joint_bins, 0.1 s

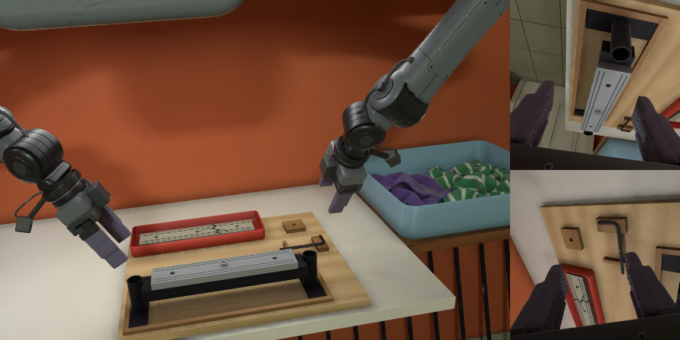R joints 9 78 -81 117 15 -31 -12, 285 -349 170, 51 11 -85, -86 -1 -52, 60. L joints 22 54 -86 123 -28 -34 27, 168 81 181, 0 -50 -87, 100 0 0, 80. Torso joints 759. Base. Camera -605 -45 590, 92 -15 -36, -18 -98 -6

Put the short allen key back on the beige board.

done
